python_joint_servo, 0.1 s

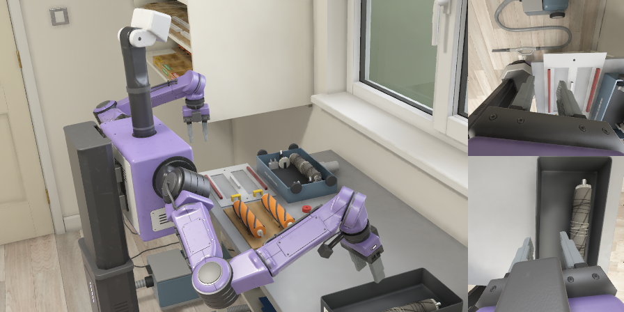R joints 147 117 55 108 -66 -114 27, 402 -564 115, 34 3 -94, 11 -99 1, 52. L joints 150 99 47 129 -32 -138 -22, 355 381 157, 0 0 -100, 94 -33 0, 42. Torso joints 673. Base. Camera -382 -1545 964, 38 84 -40, 90 -44 -6
right.servo_j([2.558, 2.042, 0.957, 1.885, -1.151, -1.997, 0.477])
right.gripper.move(0.052)
left.servo_j([2.626, 1.721, 0.819, 2.253, -0.566, -2.411, -0.389])
left.gripper.move(0.042)
torso.move(0.673)
base.move(0.000, 0.000, 0.000)

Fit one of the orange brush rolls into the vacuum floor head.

right.servo_j([2.545, 2.041, 0.915, 2.063, -1.075, -1.994, 0.471])
left.servo_j([2.626, 1.721, 0.820, 2.252, -0.564, -2.412, -0.388])
